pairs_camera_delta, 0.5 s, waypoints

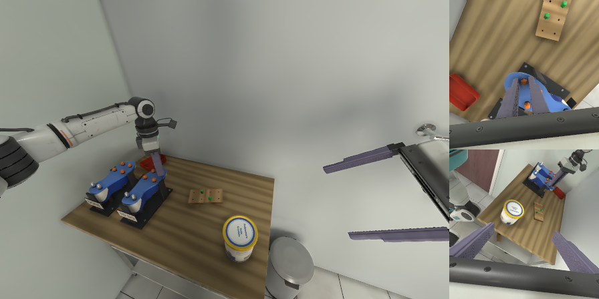R 250 104 326, -74 37 57, 3 -82 58, 128. L -261 85 622, 0 83 55, 40 51 -77, 20. Base. Camera 538, 0 -83 -55

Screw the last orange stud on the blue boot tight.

R: position x=+0 y=+0 z=+0 | L: position x=+0 y=+0 z=+0 rotation rx=+0.0 ry=+0.1 rz=+0.1 grip=-11 | base forward=+0 left=+0 turn_left=+0.0
